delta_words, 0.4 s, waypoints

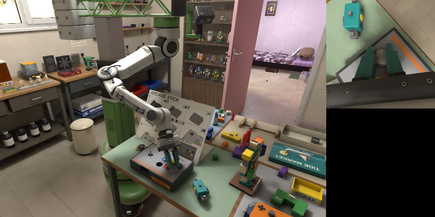R 43 600 675, 25 77 -58, -92 0 -39, 23. Base. Camera 686, 0 43 90, 100 1 0

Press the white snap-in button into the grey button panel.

R down 14 close 23
